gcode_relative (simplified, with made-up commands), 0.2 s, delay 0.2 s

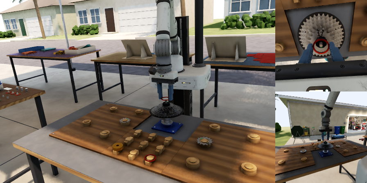R 501 89 147, 0 1 -100, -20 -98 -1, 42. Base. Camera 1446 383 514, -86 -40 -32, -39 92 -9

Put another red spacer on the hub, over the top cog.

G91 G1 X-1.0 Y0.1 Z-9.1 A0.0 B0.0 C0.0 S32.3
